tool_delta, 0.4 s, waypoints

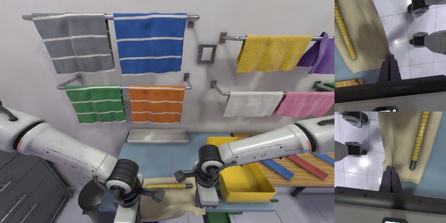R 120 552 225, 0 100 0, 1 0 100, 2. L -104 545 172, 0 100 0, -1 0 -100, 2. Base. Head 0 32. Camera 576, 0 53 85, 100 0 0

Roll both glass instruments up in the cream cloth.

R500506482501500499499 L501489465499500500498 B500500500
